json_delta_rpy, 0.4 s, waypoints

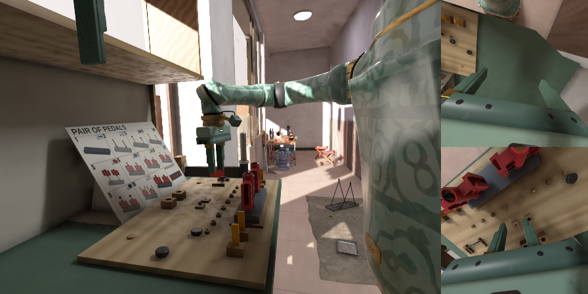R 477 -256 929, -1 0 -100, 33 95 0, 34. L 460 268 1141, 0 0 -100, 0 100 0, 110. Base. Camera 299 397 1078, 24 -96 -13, -97 -24 -5

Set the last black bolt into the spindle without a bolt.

{"right": {"position": {"x": 45.1, "y": 24.7, "z": -52.1}, "rotation": {"roll": 0.4, "pitch": -0.4, "yaw": 14.9}}, "left": {"position": {"x": 0.1, "y": 0.0, "z": -0.1}}}
